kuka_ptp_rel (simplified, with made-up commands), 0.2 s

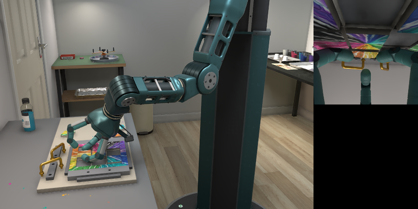R joints 36 18 81 -40 -95 -28, 410 -385 746, 32 -60 -73, 94 12 31, 37, tips 0 -32 138, 25 14 137, -17 10 134. Torso joints 613. Base. Camera 1083 68 1150, -90 -29 -32, -30 95 -1

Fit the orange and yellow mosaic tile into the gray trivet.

PTP_REL {A1 -0.01, A2 -0.04, A3 0.50, A4 -0.03, A5 -0.35, A6 -0.29}
GRIP(41.9)
SET_thumb({thumb_x 0.0, thumb_y -0.9, thumb_z 2.7})
SET_index({index_x 2.2, index_y 1.1, index_z -0.1})
SET_middle({middle_x -2.1, middle_y 1.0, middle_z 0.0})
